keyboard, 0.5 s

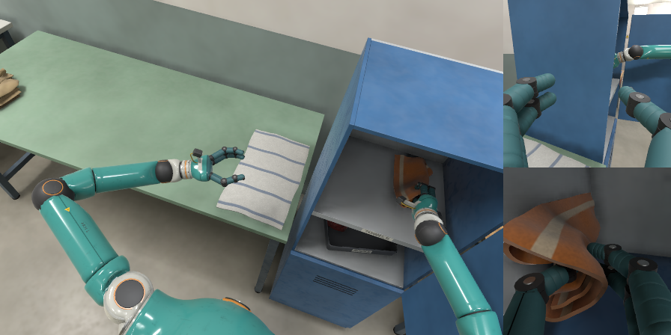R 617 802 566, 37 39 84, 17 -92 35, 0, tips 0 -9 145, 12 8 146, -12 7 147. L 30 763 602, 99 -16 4, 4 0 -100, 69, tips 0 44 146, 12 -43 146, -12 -43 146. Base. Camera 1911, 7 79 62, 100 -9 0

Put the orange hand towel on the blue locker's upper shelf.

R> a14 f32 s33 k4 j2
